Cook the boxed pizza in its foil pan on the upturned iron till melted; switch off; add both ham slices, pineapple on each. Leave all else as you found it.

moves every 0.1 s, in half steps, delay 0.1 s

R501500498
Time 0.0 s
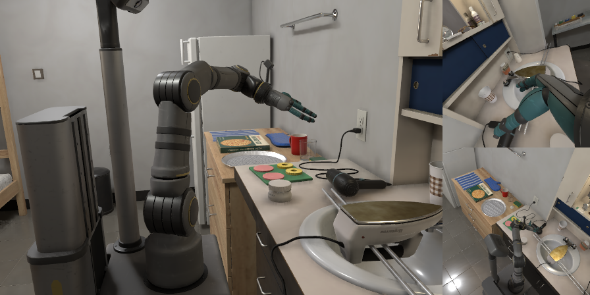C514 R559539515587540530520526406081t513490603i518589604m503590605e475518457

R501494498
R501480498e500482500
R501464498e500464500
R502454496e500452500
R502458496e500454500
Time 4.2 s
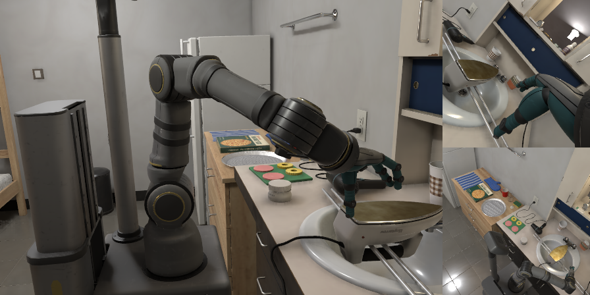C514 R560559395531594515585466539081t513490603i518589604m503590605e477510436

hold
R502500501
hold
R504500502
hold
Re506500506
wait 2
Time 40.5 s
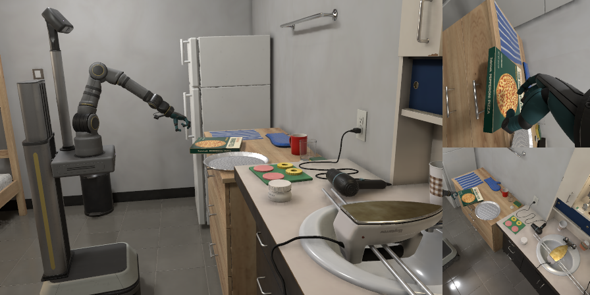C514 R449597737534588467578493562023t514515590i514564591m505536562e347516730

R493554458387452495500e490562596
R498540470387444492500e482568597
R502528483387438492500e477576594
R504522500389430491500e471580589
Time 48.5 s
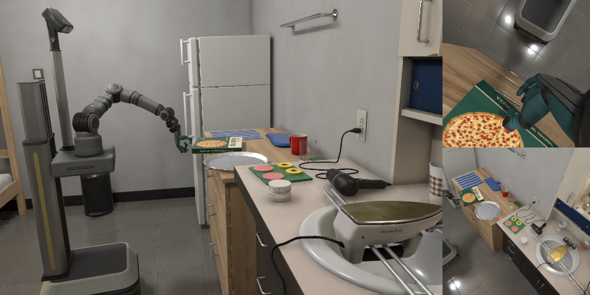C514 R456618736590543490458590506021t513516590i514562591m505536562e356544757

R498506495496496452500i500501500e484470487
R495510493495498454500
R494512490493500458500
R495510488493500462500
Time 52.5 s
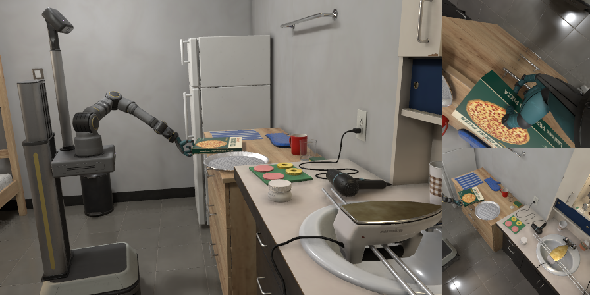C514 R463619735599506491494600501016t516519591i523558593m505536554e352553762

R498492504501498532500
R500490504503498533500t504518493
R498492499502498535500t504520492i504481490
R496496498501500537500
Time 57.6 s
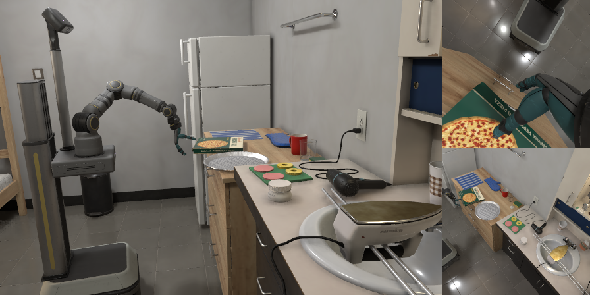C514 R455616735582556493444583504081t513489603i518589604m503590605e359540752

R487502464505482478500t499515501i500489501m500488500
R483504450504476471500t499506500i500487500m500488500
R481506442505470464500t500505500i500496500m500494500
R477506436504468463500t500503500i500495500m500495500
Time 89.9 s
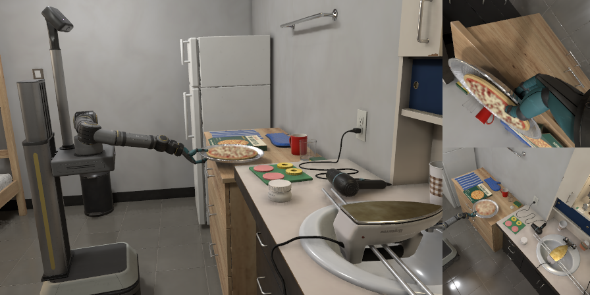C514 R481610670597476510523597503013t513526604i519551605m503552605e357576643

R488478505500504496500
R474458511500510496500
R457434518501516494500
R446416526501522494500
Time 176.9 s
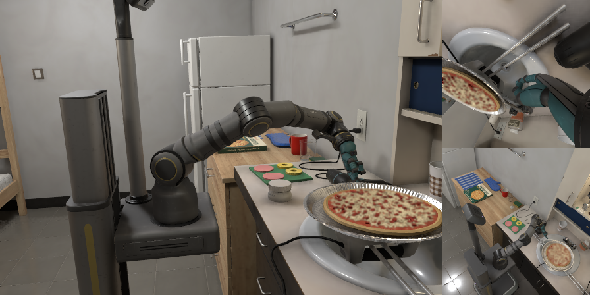C514 R593577490515492402519598495000t527565579i524593602m505534554e519540496

hold
hold
hold
hold
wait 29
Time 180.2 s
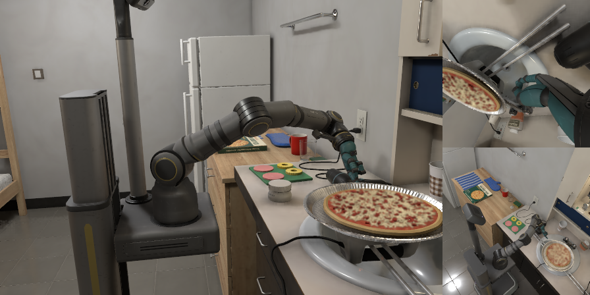C514 R593577490515492402519598495000t527565579i524593602m505534554e519540496

hold
hold
hold
hold
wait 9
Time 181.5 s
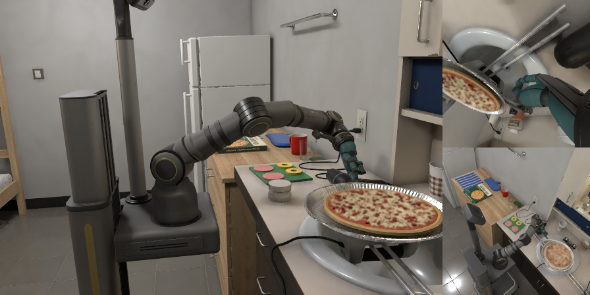C514 R593577490515492402519598495000t527565579i524593602m505534554e519540496

hold
hold
hold
hold
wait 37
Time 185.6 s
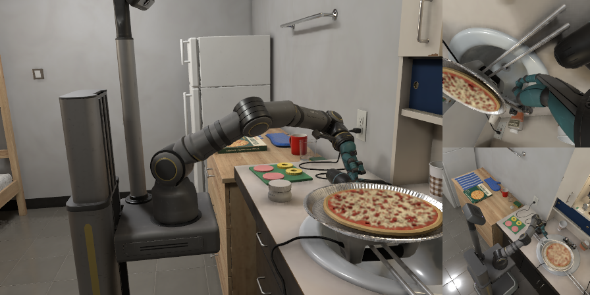C514 R593577490515492402519598495000t527565579i524593602m505534554e519540496

hold
hold
hold
hold
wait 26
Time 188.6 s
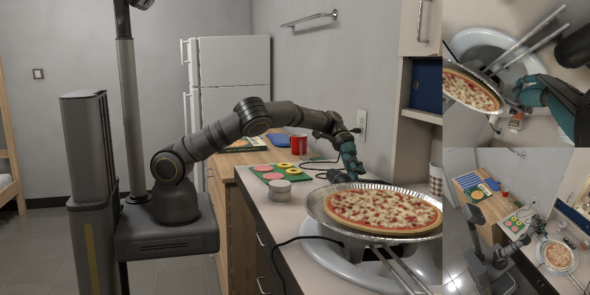C514 R593577490515492402519598495000t527565579i524593602m505534554e519540496

hold
hold
hold
hold
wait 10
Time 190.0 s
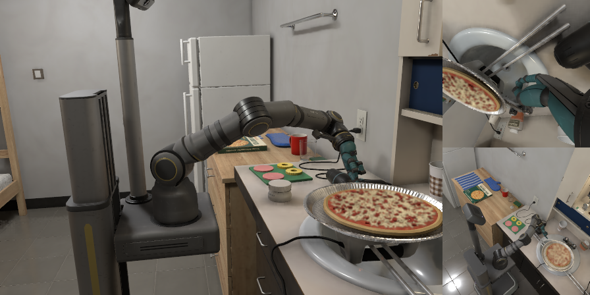C514 R593577490515492402519598495000t527565579i524593602m505534554e519540496

hold
hold
hold
hold
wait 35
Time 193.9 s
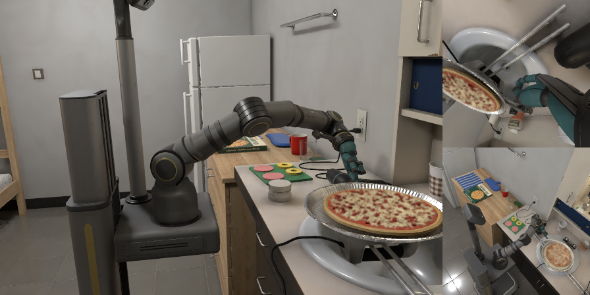C514 R593577490515492402519598495000t527565579i524593602m505534554e519540496

hold
hold
hold
hold
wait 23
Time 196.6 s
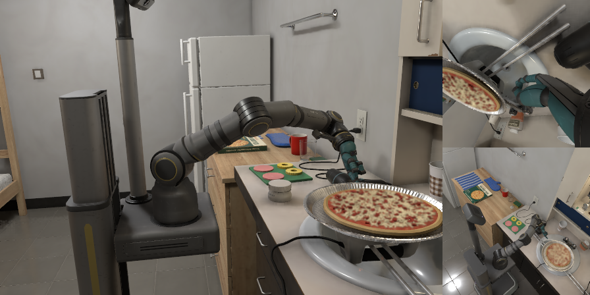C514 R593577490515492402519598495000t527565579i524593602m505534554e519540496

hold
hold
hold
hold
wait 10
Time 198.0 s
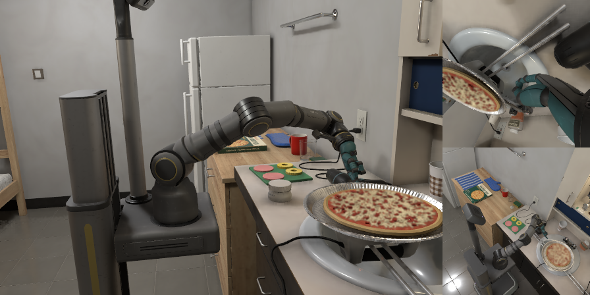C514 R593577490515492402519598495000t527565579i524593602m505534554e519540496

hold
hold
hold
hold
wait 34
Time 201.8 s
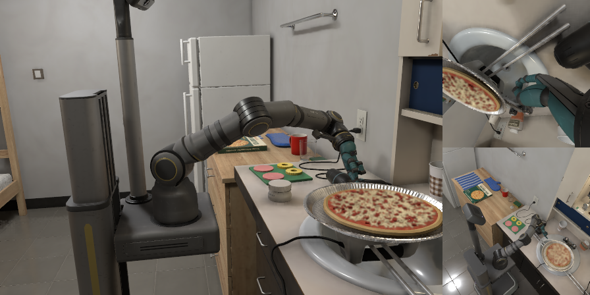C514 R593577490515492402519598495000t527565579i524593602m505534554e519540496

hold
hold
hold
hold
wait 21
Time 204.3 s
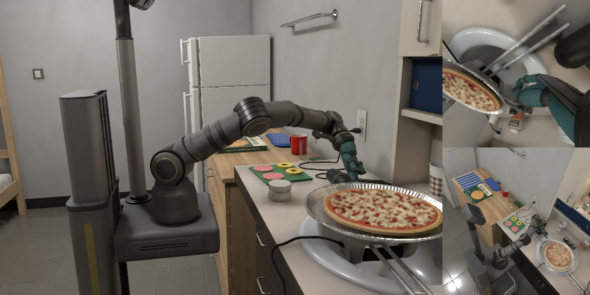C514 R593577490515492402519598495000t527565579i524593602m505534554e519540496

hold
hold
hold
hold
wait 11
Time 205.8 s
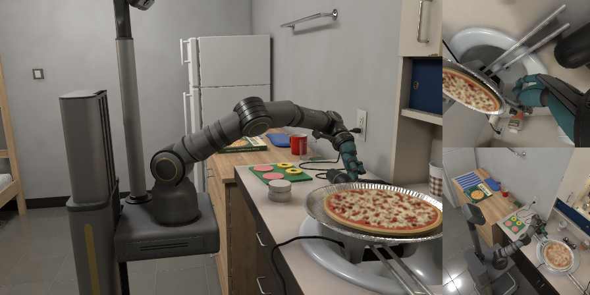C514 R593577490515492402519598495000t527565579i524593602m505534554e519540496

hold
hold
hold
hold
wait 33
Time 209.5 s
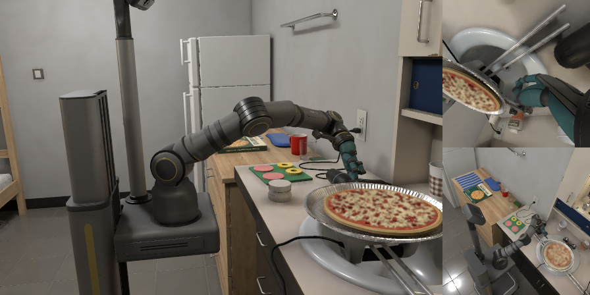C514 R593577490515492402519598495000t527565579i524593602m505534554e519540496

hold
hold
hold
hold
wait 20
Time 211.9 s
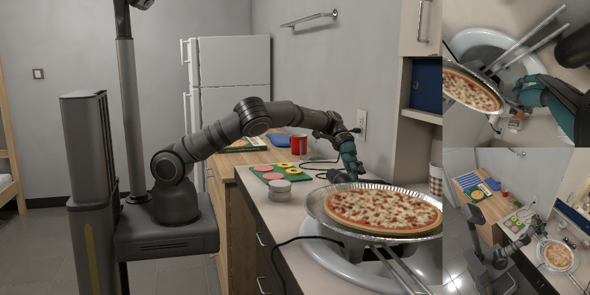C514 R593577490515492402519598495000t527565579i524593602m505534554e519540496

hold
hold
hold
hold
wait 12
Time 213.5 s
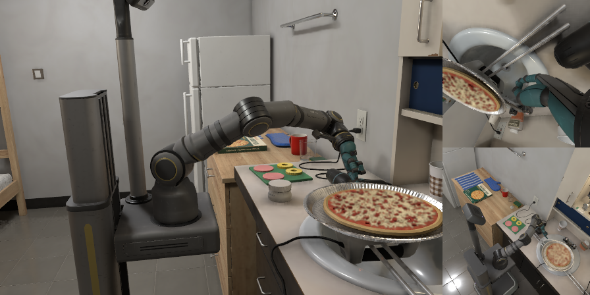C514 R593577490515492402519598495000t527565579i524593602m505534554e519540496

hold
hold
hold
hold
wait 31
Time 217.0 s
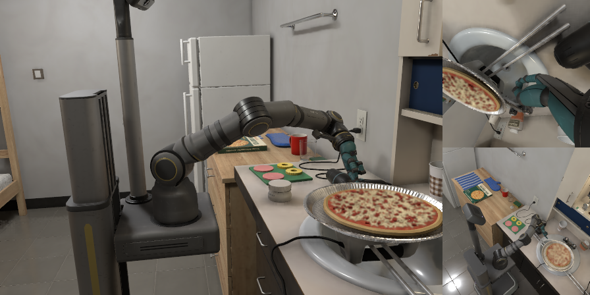C514 R593577490515492402519598495000t527565579i524593602m505534554e519540496

hold
hold
hold
hold
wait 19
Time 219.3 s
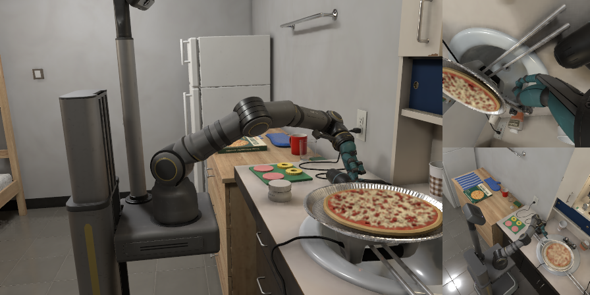C514 R593577490515492402519598495000t527565579i524593602m505534554e519540496

hold
hold
hold
hold
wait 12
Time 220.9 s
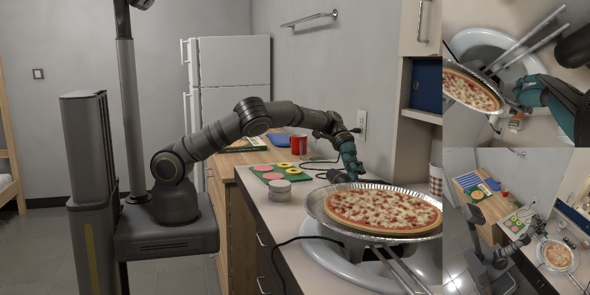C514 R593577490515492402519598495000t527565579i524593602m505534554e519540496

hold
hold
hold
hold
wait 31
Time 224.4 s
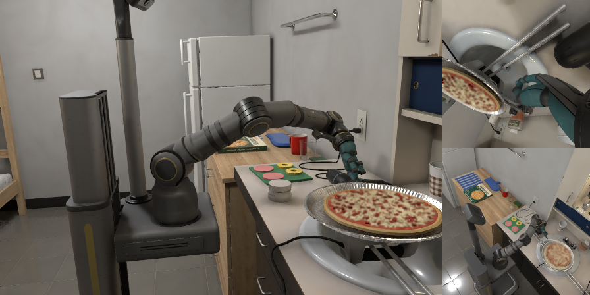C514 R593577490515492402519598495000t527565579i524593602m505534554e519540496

hold
hold
hold
hold
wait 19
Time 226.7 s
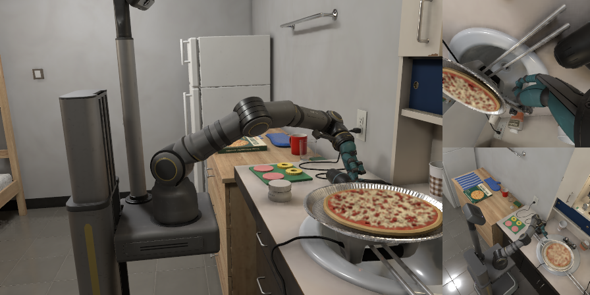C514 R593577490515492402519598495000t527565579i524593602m505534554e519540496

hold
hold
hold
hold
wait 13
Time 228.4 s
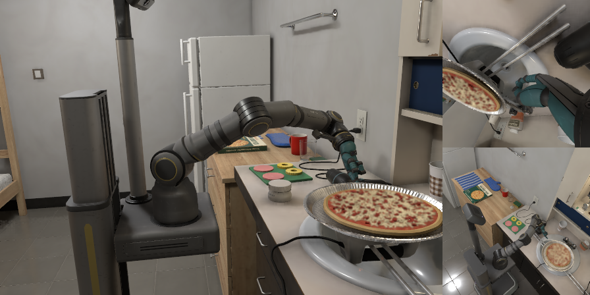C514 R593577490515492402519598495000t527565579i524593602m505534554e519540496

hold
hold
hold
hold
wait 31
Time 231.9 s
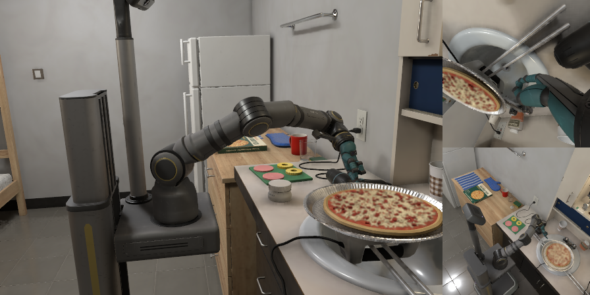C514 R593577490515492402519598495000t527565579i524593602m505534554e519540496

hold
hold
hold
hold
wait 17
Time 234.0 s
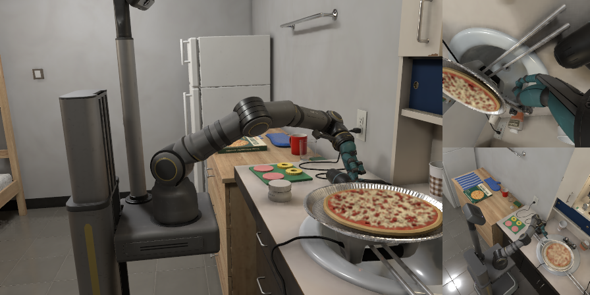C514 R593577490515492402519598495000t527565579i524593602m505534554e519540496

hold
hold
hold
hold
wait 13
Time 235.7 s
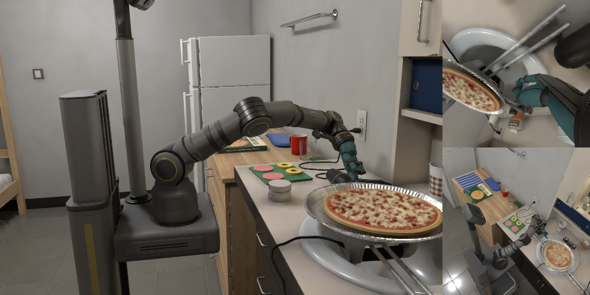C514 R593577490515492402519598495000t527565579i524593602m505534554e519540496

hold
hold
hold
hold
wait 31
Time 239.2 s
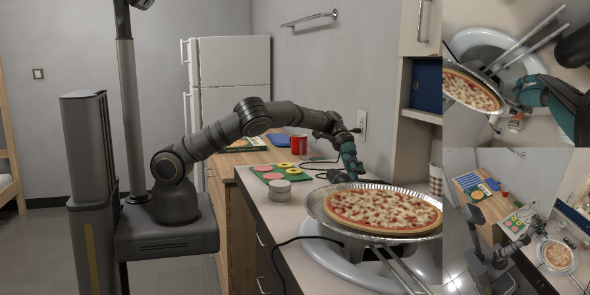C514 R593577490515492402519598495000t527565579i524593602m505534554e519540496

hold
hold
hold
hold
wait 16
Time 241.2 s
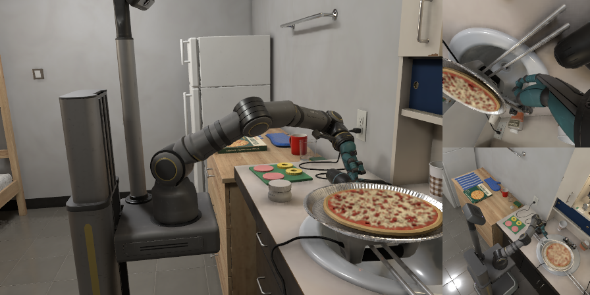C514 R593577490515492402519598495000t527565579i524593602m505534554e519540496

hold
hold
hold
hold
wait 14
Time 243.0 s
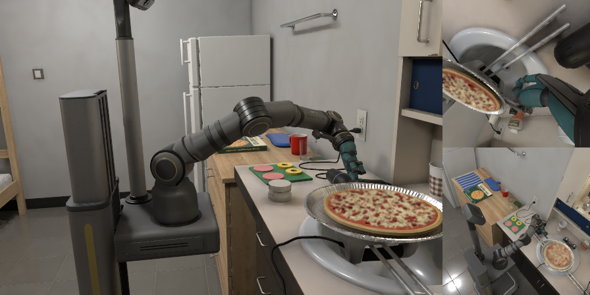C514 R593577490515492402519598495000t527565579i524593602m505534554e519540496

hold
hold
hold
hold
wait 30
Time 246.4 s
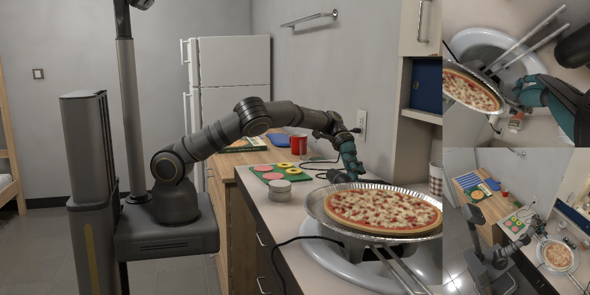C514 R593577490515492402519598495000t527565579i524593602m505534554e519540496

hold
hold
hold
hold
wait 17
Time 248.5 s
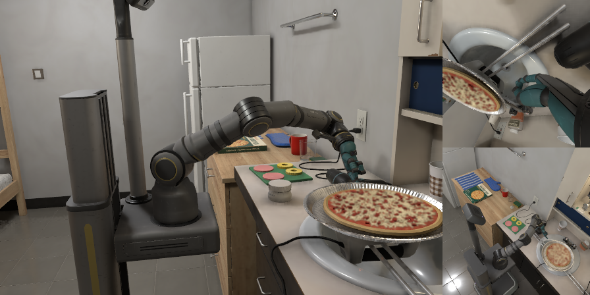C514 R593577490515492402519598495000t527565579i524593602m505534554e519540496

hold
hold
hold
hold
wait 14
